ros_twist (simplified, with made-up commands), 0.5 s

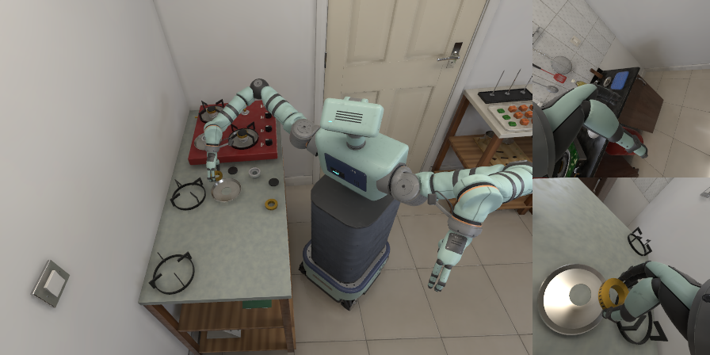R 417 -495 101, 0 0 -100, 88 48 0, 48, tips 13 9 105, 20 71 105, 5 69 105. L 400 426 385, 0 0 -100, -97 -25 0, 81, tips 13 10 103, 18 -89 104, 3 -90 105. Base. Camera 887 419 1118, -44 -52 -73, -69 71 -9

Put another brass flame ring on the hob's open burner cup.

right_twist: {linear: {x: -0.132, y: -0.186, z: 0.035}, angular: {x: 0.00, y: 0.00, z: -0.47}}
right_gripper: {position: 0.034}
right_thumb: {thumb_x: -0.002, thumb_y: 0.001, thumb_z: 0.000}
right_index: {index_x: 0.000, index_y: 0.000, index_z: 0.000}
right_middle: {middle_x: 0.000, middle_y: 0.000, middle_z: 0.000}
left_twist: {linear: {x: 0.000, y: 0.000, z: 0.000}, angular: {x: 0.00, y: 0.00, z: 0.00}}
left_gripper: {position: 0.081}
left_thumb: {thumb_x: 0.000, thumb_y: 0.000, thumb_z: 0.000}
left_index: {index_x: 0.000, index_y: 0.000, index_z: 0.000}
left_middle: {middle_x: 0.000, middle_y: 0.000, middle_z: 0.000}
cmd_vel: {linear: {x: 0.000, y: 0.000}, angular: {z: 0.000}}
